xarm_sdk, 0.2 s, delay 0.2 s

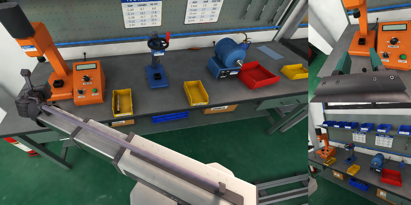R 601 597 240, 93 24 -29, 25 -97 0, 50. Base. Camera 31 156 700, 64 -11 -76, -18 -98 0
arm.set_servo_cartesian([601.5, 596.8, 239.9, -179.9, -73.1, 14.7])
arm.set_gripper_position(454)
base.move(0.0, 0.0, 0.0)

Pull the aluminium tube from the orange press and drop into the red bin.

arm.set_servo_cartesian([608.7, 598.3, 166.2, -180.3, -46.2, 15.0])
base.move(0.0, -0.3, 0.0)
